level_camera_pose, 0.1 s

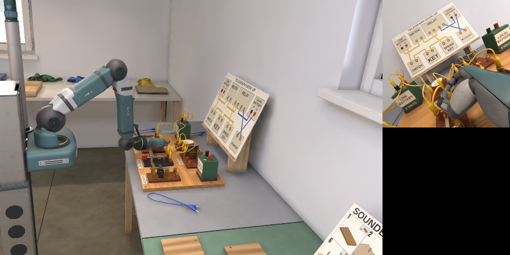R -99 677 1683, 29 28 91, 95 -1 -30, 0, tips 21 38 105, 19 53 109, 7 44 68. Base. Camera 755, 2 33 94, 100 -7 0
R475669671529528591595499470000t500500500i500500500m500500500 B500500500

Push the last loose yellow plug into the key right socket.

R475672670529529591595500470000t499514493i503485490
